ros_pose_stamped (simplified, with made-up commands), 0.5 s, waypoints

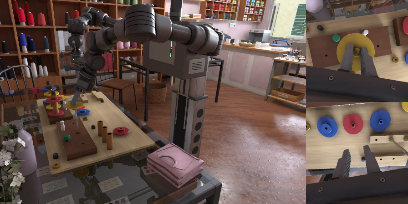R 452 -396 213, 0 0 -100, 6 -100 0, 28. L 601 -21 203, 42 -23 -88, -47 -88 0, 16. Base. Camera 855 878 548, -57 -74 -36, -80 60 4
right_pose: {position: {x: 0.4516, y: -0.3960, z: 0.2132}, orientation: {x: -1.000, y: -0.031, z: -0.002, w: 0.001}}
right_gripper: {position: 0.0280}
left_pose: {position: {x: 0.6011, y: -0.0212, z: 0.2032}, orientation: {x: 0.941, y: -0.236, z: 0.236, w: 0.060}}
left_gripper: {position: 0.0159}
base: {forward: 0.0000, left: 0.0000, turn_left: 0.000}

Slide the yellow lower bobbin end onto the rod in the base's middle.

right_pose: {position: {x: 0.3962, y: -0.5281, z: 0.1917}, orientation: {x: -1.000, y: -0.006, z: 0.002, w: -0.001}}
left_pose: {position: {x: 0.5984, y: -0.0225, z: 0.1929}, orientation: {x: 0.942, y: -0.236, z: 0.232, w: 0.059}}
left_gripper: {position: 0.0003}
